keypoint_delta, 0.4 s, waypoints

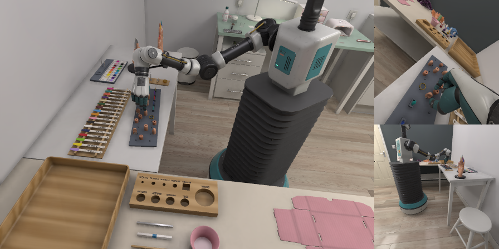R -140 674 868, 0 100 0, 3 0 -100, 13, tips 15 27 124, 16 67 126, 6 44 75, -10 40 66, -21 39 59. Base. Camera 1516, 6 66 75, 100 -8 0

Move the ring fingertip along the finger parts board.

R499514499500501505500501496t500500500i500500500m500500500r500500500l500500500 B500500500
